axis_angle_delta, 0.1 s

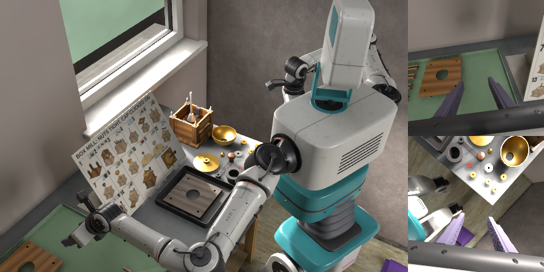R 321 -131 168, 0 0 -100, 82 -58 0, 62. L 368 698 105, 61 27 -74, 40 -92 1, 64. Base. Camera -544 858 1215, 62 -44 -65, -58 -82 0

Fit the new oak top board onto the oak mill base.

right position: 0.0 0.0 0.0; rotation: -0.69 0.72 0.00 0.1
left position: 0.9 5.0 -1.8
base: 0.0 0.0 0.0
